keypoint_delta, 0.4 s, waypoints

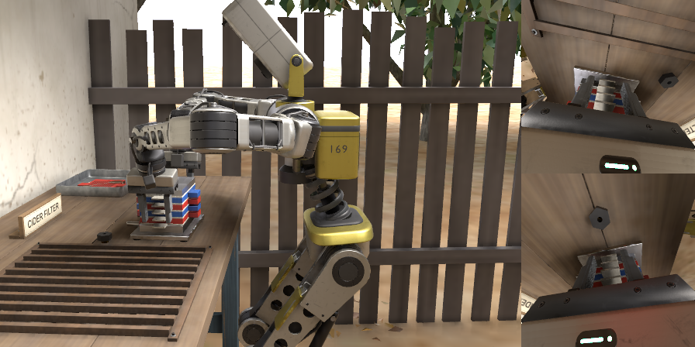R -229 393 1541, -2 98 -20, 99 0 -10, 44. L -253 393 1316, 2 98 21, -99 0 11, 48. Base. Camera 461, 0 21 98, 100 0 0

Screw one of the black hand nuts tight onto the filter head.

R503507527505505545505505545 L435502496504505475495505475 B500500500
